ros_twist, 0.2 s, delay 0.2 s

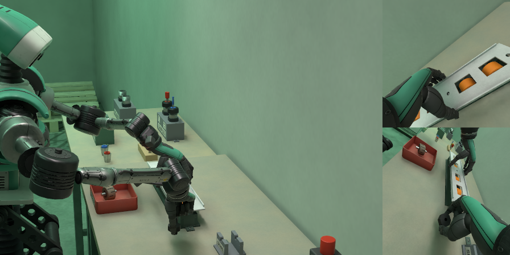R 441 -283 48, 0 0 -100, 35 94 0, 15, tips 15 27 124, 15 69 125, 6 45 63, -11 43 56, -22 42 51. L 503 -26 71, 2 -3 -100, -100 1 -2, 84, tips 15 3 125, 21 -96 126, 4 -96 126, -13 -96 122, -27 -94 108. Base. Camera 89 -1733 796, 25 92 -30, 96 -26 1

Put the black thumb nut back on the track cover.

right_twist: {linear: {x: -0.001, y: -0.001, z: 0.082}, angular: {x: 0.00, y: 0.01, z: 0.66}}
right_gripper: {position: 0.000}
right_thumb: {thumb_x: 0.000, thumb_y: 0.000, thumb_z: 0.000}
right_index: {index_x: 0.000, index_y: 0.000, index_z: 0.000}
right_middle: {middle_x: 0.000, middle_y: 0.000, middle_z: 0.000}
right_ring: {ring_x: 0.000, ring_y: 0.000, ring_z: 0.000}
right_little: {little_x: 0.000, little_y: 0.000, little_z: 0.000}
left_twist: {linear: {x: 0.000, y: -0.002, z: -0.030}, angular: {x: 0.00, y: 0.00, z: 0.00}}
left_gripper: {position: 0.069}
left_thumb: {thumb_x: 0.000, thumb_y: 0.000, thumb_z: 0.000}
left_index: {index_x: 0.000, index_y: 0.000, index_z: 0.000}
left_middle: {middle_x: 0.000, middle_y: 0.000, middle_z: 0.000}
left_ring: {ring_x: 0.000, ring_y: 0.000, ring_z: 0.000}
left_little: {little_x: 0.000, little_y: 0.000, little_z: 0.000}
cmd_vel: {linear: {x: 0.000, y: 0.000}, angular: {z: 0.00}}
